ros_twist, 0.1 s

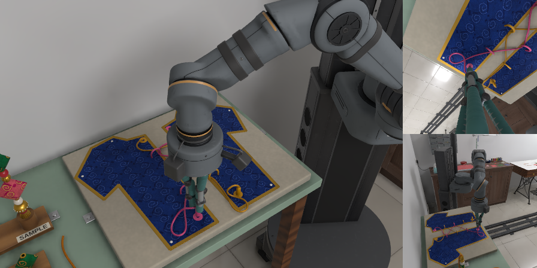R 286 -473 47, 0 0 -100, -93 -36 0, 3. Base. Camera 801 -478 715, -74 2 -67, 5 100 -2

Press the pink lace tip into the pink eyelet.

twist: {linear: {x: 0.000, y: -0.001, z: -0.037}, angular: {x: 0.00, y: 0.00, z: 0.00}}
gripper: {position: 0.000}
cmd_vel: {linear: {x: 0.000, y: 0.000}, angular: {z: 0.00}}
